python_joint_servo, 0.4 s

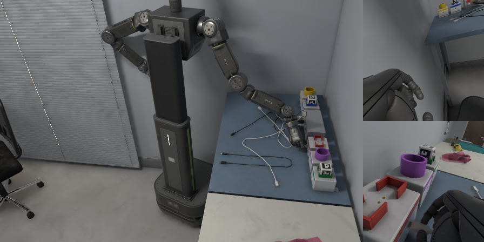R joints -11 26 75 46 -29 -44 116, -9 -755 35, 15 -46 -87, -94 -33 1, 2, tips 13 28 91, 16 48 92, 6 38 53, -9 36 47, -19 35 43. L joints -39 72 -38 118 -23 -2 71, 131 222 75, -21 -27 -94, -79 62 0, 13, tips 14 -21 90, 15 -58 91, 6 -37 62, -8 -33 55, -18 -33 50. Torso joints 930. Base. Camera -1359 -989 1152, 66 48 -58, 54 -84 -9
right.servo_j([-0.195, 0.457, 1.302, 0.798, -0.504, -0.776, 2.026])
right.gripper.move(0.002)
right.move_thumb(0.013, 0.028, 0.091)
right.move_index(0.016, 0.048, 0.092)
right.move_middle(0.006, 0.038, 0.053)
right.move_ring(-0.009, 0.036, 0.047)
right.move_little(-0.019, 0.035, 0.043)
left.servo_j([-0.689, 1.254, -0.672, 2.060, -0.404, -0.038, 1.237])
left.gripper.move(0.013)
left.move_thumb(0.014, -0.021, 0.090)
left.move_index(0.015, -0.058, 0.091)
left.move_middle(0.006, -0.037, 0.062)
left.move_ring(-0.008, -0.033, 0.055)
left.move_little(-0.018, -0.033, 0.050)
torso.move(0.930)
base.move(0.000, 0.000, 0.000)

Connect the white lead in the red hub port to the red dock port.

right.servo_j([-0.184, 0.480, 1.297, 0.762, -0.514, -0.765, 2.037])
right.gripper.move(0.000)
right.move_thumb(0.018, 0.052, 0.075)
right.move_index(0.021, 0.026, 0.073)
right.move_middle(0.005, 0.037, 0.053)
right.move_little(-0.018, 0.035, 0.043)
left.servo_j([-0.681, 1.256, -0.680, 2.061, -0.402, -0.042, 1.237])
left.move_thumb(0.014, -0.022, 0.090)
left.move_index(0.015, -0.057, 0.091)
left.move_middle(0.006, -0.037, 0.061)
left.move_little(-0.017, -0.033, 0.049)
